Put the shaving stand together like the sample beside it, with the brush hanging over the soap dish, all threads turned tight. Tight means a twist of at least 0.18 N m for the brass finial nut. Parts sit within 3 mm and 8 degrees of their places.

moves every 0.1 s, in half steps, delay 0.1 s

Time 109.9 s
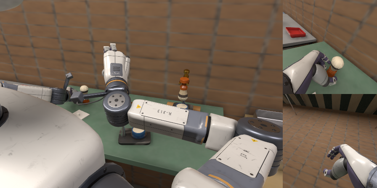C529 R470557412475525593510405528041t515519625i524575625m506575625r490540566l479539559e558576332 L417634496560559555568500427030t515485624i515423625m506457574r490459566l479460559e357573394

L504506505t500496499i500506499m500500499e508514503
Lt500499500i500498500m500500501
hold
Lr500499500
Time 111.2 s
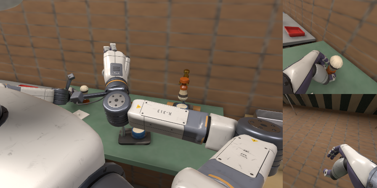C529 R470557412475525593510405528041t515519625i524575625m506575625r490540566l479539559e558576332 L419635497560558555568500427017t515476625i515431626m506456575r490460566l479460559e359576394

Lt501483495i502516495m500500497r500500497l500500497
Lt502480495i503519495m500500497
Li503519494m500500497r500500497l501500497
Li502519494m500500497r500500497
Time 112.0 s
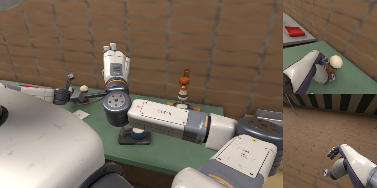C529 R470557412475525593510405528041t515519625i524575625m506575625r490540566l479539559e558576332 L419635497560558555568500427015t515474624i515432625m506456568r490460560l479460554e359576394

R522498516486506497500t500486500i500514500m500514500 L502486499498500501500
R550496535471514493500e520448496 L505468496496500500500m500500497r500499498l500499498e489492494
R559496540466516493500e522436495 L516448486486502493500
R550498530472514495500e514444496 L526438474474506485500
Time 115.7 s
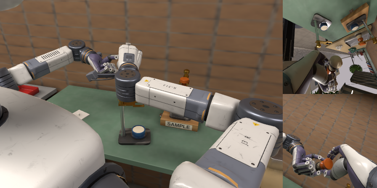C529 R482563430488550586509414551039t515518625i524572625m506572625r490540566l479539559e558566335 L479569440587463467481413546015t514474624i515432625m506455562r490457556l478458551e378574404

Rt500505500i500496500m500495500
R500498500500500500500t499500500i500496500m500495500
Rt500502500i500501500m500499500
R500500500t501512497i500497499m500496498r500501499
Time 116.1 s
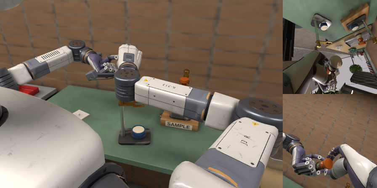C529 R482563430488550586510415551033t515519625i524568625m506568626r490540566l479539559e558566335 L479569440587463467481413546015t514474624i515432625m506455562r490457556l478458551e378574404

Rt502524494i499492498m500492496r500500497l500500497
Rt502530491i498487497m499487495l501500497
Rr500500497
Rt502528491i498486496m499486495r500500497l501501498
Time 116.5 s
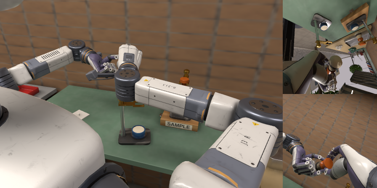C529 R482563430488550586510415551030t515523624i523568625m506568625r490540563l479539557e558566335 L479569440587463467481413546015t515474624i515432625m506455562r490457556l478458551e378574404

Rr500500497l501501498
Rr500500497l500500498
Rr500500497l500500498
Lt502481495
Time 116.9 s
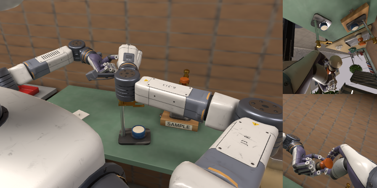C529 R481563430488550586510415551030t515523624i523568625m505568625r490540560l479540554e558566335 L479569440587463467481413546015t515474624i515432625m506455562r490457556l478458551e378574404

Rr500501498l500501498
hold
R513504505496500500500 Lt501490498i502511498
R540512517486500497500r499501499l500501499 L498500501t500499500i500501500
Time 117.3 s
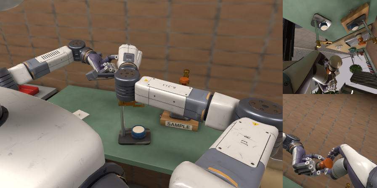C529 R482563431488551585510415552030t515523624i523568625m505568625r491541558l479541552e558565335 L479569440587463467481413546016t516474624i515432625m506455562r490457556l478458551e378574404

R573524527474500496500e534464472 L498500501t499502500i499498500e504512498
R598538529463502495500e539442465 Lt499504500i500497500e503514497
R604548524451502493500i498484496r500501499 L491502504t499510500i500492500m500501502r500501502l500501501
R600550513444500492500 L474510509t500510500i500491500m500501506r500501504l500502504
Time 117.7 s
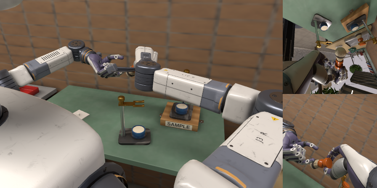C529 R501572436491573568507432573030t516523624i523569625m505568625r490541557l478542551e565555328 L478569440587464467481413546022t515478624i515427625m506456563r490458556l478458551e378576404

R583554501440500492500 L455518511m500500507l501503504
R556562489437500491500 L437524506i500497500m500500506r500501506l501501505
R517570475440500492500 L427526493m500500506r500500504
R481576462442500493500t500527491r500501499e462468532 L422524471r500500503l501500503
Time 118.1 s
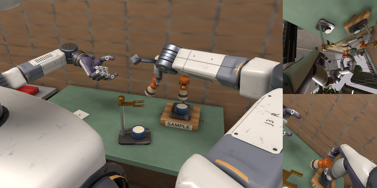C529 R514586432496595530504470595030t516523624i523569626m505568625r490542556l478542551e564540327 L466574441587463467481413546032t515485624i515421625m506456571r490459563l478461557e370577401

R463572460449500494500e461484535 L429522457r500500502l500500502
R467554469464502494500e467496530 L448514462m500500501r500500502l500500502
R480536478479500496500 L468508472
R492514492490500498500 L488504488r500501501
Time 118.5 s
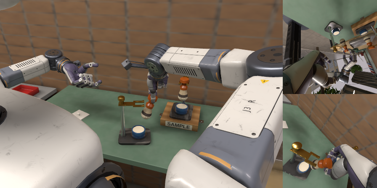C529 R508599424501600502503498600030t514523624i523568626m505568625r490543556l478542551e558539333 L453577433587463467481413546032t515486624i515421625m506456574r490459565l478461559e357576393

R499504498 Lr500501501
hold
hold
R487500501499500478500
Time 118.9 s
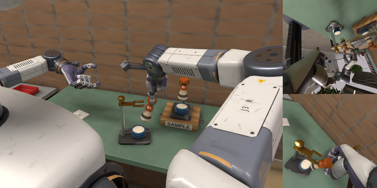C529 R508599424501600501503499600030t514523624i523568626m505568625r490543556l478542551e557539334 L453578433587463467481413546032t515486624i515421625m506456574r490460566l478461559e357576393

R475502502499500457500
R467502504499500459500
R467500504501500471500
R472500501
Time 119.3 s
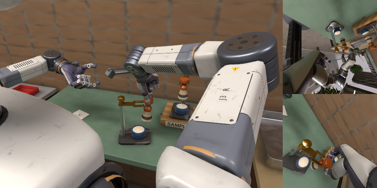C529 R502600425528596500503499600030t514523624i523568626m505568625r490543556l478542551e545533341 L453578433587463467481413546032t515486624i515421625m506456574r490460566l478461559e357576393

R475500498501500497500
R475500498e480492509
R473500499
R473502499
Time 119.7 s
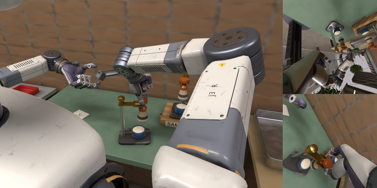C529 R497600424529596501503498600030t514523624i523568626m505568625r490543556l478542551e540532343 L453577433587463467481413546032t515486624i515421625m506456574r490460566l478461559e357576393

R478502499
R489504500
R497504499
hold
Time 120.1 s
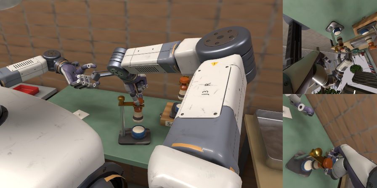C529 R494601424529596501503498600030t514523624i523568626m505568625r490543556l478542551e539533344 L453578433587463467481413546032t515486624i515421625m506456574r490460566l478461559e357576393

R500502500
Rt503527492i498485495m501485494
hold
R500500500t502521495i499488497m500489496
Rt500507499i500496499m499496499
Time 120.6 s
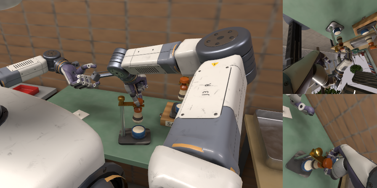C529 R494601424529596501503498600030t515522624i524568625m506568625r490543556l478542551e539533344 L453578433587463467481413546032t515486624i515421625m506456574r490460566l478461559e357576393

R500498500t500499500i500501500m499501500
Rt500498499i499504500m499504500
R500494500t500496499i499505500m500505500
R499478498t500485500i500518500m500518500r500498504l501498502
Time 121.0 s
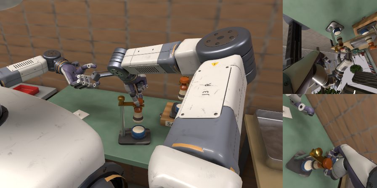C529 R494600424529596501503498600037t515519624i523572625m505571625r490543556l478542551e539533344 L453578433587463467481413546032t515486624i515421625m506456574r490460566l478461559e357576393

R505464496t500482500i500520500m501520500r500499503l501497503
R520460485501506502500t500487501i500515500r500498507l500498505
R540466472502510504500i500505500r500499504
R569480452501516508500e561478454
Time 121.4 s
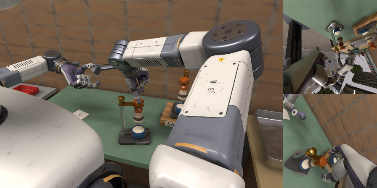C529 R498592421528596500507498600073t515503625i523591626m506591625r490540562l478539556e543529340 L453578433587463467481413546032t515486624i515421625m506456574r490460566l478461559e357576393

R590496437502522510500r500500502l501500502e577484440
R600504428502524510500e585494430
R601508425503526512500r500500502l500500502e584500422
R601508425503526512500r500500502l500500502e581506415
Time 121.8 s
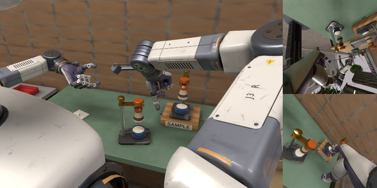C529 R519593406519598499525496597073t515503625i523590626m506591625r490540564l479539558e561527325 L453578433587463467481413546032t515486624i515421625m506456574r490460566l478461559e357576393

R601508425502524510500r500500502e574510411
R601508425502524510500e568512405
R601508425503526512500e561516399
R602508425503526512500e554522393
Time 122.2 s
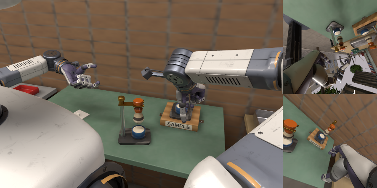C529 R540594389510599499543497590073t515503625i523590626m506591625r490540566l479539559e577530304 L453578433587463467481413546032t515486624i515421625m506456574r490460566l478461559e357576393

R601508425502524510500e546526390
R596508430502524510500e535528395
R589506435502522510500e525528402
R568504451501516506500e514520426
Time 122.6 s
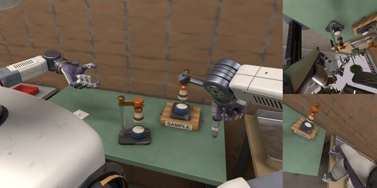C529 R561596374502600500559499581073t515503625i523590626m506591625r490540566l479539559e585536280 L453577433587463467481413546032t515486624i515421625m506456574r490460566l478461559e357576393

R543504468500510504500 L500500500
R520502485501506502500
hold
hold
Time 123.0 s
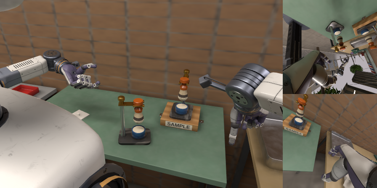C529 R567596369500600501563500578073t515503625i523590626m506591625r490540566l479539559e586538273 L453577433587463467481413546032t515486624i515421625m506456574r490460566l478461559e357577393

hold
hold
hold
hold
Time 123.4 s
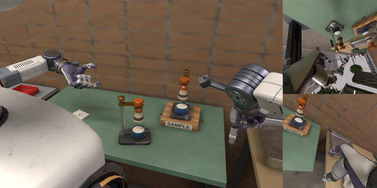C529 R567596369500600501563500578073t515503625i523590626m506591625r490540566l479539559e586538274 L453577433587463467481413546032t515486624i515421625m506456574r490460566l478461559e357577393

hold
hold
hold
hold
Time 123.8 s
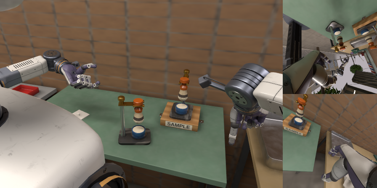C529 R567596369500600501563500578073t515503625i523590626m506591625r490540566l479539559e586538274 L453577433587463467481413546032t515486624i515421625m506456574r490460566l478461559e357577393

done
